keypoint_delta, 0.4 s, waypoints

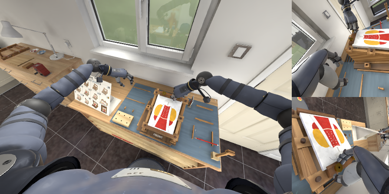R 226 533 414, 16 90 39, -95 25 -17, 36, tips 15 21 124, 24 73 125, 7 73 126, -10 40 66, -21 39 59. L -129 471 480, 25 96 7, -94 26 -22, 40, tips 15 -19 125, 24 -74 126, 6 -75 125, -10 -40 66, -21 -39 59. Base. Head 6 52. Camera 1558, 0 79 61, 100 0 0

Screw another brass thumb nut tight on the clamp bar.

R498499500469493531532509468t500499500i500500500m500500500r500500500l500500500 L500500500504499501495501499t501500500i500500500r500500499l500500499 B500500500
